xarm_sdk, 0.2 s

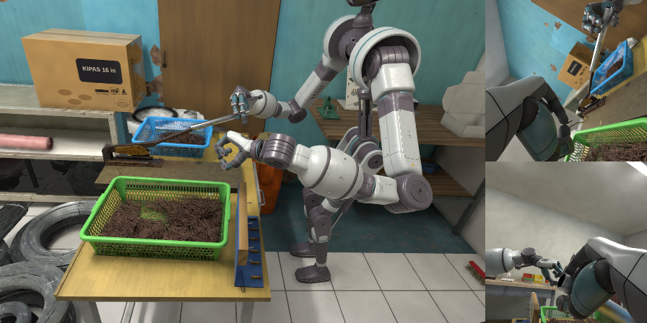R 532 125 294, -10 87 -47, 37 48 80, 25, tips 22 35 153, 30 80 154, 6 81 154. L 630 430 270, 63 -14 -76, -41 78 -48, 0, tips 24 -44 133, 28 -67 135, 8 -55 81. Base. Camera 634 1310 816, -8 -85 -53, -100 5 8
right.set_servo_cartesian([531.6, 124.8, 294.5, 120.7, -21.7, 174.3])
right.set_gripper_position(177)
right.move_thumb(21.6, 35.2, 153.0)
right.move_index(29.9, 80.0, 154.4)
right.move_middle(6.0, 80.9, 154.2)
left.set_servo_cartesian([629.5, 429.8, 269.6, -147.5, 25.7, -136.9])
left.set_gripper_position(0)
left.move_thumb(24.1, -43.7, 132.6)
left.move_index(27.6, -67.3, 134.8)
left.move_middle(8.5, -55.0, 81.3)
base.move(0.0, 0.0, 0.0)

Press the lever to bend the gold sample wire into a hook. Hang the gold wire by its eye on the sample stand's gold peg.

right.set_servo_cartesian([532.0, 123.7, 294.2, 121.3, -21.7, 174.3])
right.set_gripper_position(149)
right.move_thumb(21.4, 39.1, 152.3)
right.move_middle(6.0, 81.0, 154.3)
left.set_servo_cartesian([585.9, 457.0, 277.0, -144.9, 33.7, -141.3])
left.move_thumb(25.0, -45.7, 131.4)
left.move_index(28.4, -64.7, 133.2)
left.move_middle(8.5, -55.1, 81.3)
base.move(-0.1, 0.2, 0.0)
